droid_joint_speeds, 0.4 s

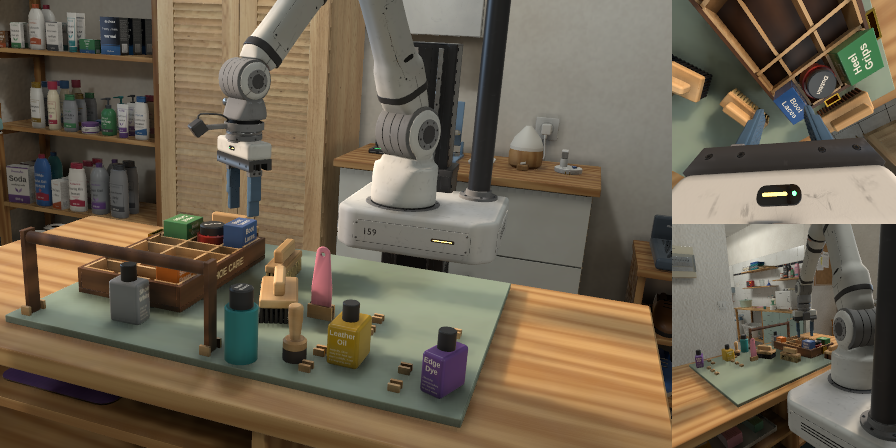R joints 29 18 120 -1 41 5, 440 -209 129, -1 -1 -100, -54 -84 1, 56. Torso joints 527. Base. Camera 1525 320 440, -92 -30 -27, -32 95 5

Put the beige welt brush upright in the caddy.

[-0.34, -0.02, 0.12, 0.02, -0.11, -0.77, 0.67, 0.000, 0.000, 0.000, 0.000]
